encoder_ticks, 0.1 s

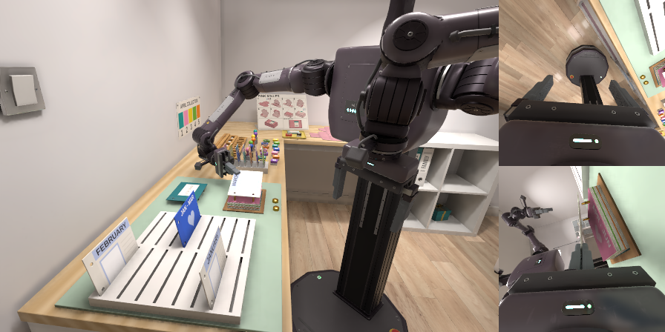R joints 68 77 -116 72 -63 89 -102, 315 -367 89, -1 99 -16, -15 -16 -98, 1. L joints 121 45 -115 117 -76 28 159, 397 161 222, -15 -10 -98, -1 -99 10, 110. Torso joints 718. Base. Camera 839 348 465, -59 -72 -36, -78 63 3
2823,2921,724,2871,1331,3062,892,1,3430,2559,735,3378,1188,2371,3855,110,718,0,0,2048

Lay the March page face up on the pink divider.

2808,2918,738,2867,1335,3060,894,0,3430,2559,735,3378,1188,2371,3855,110,718,0,0,2048
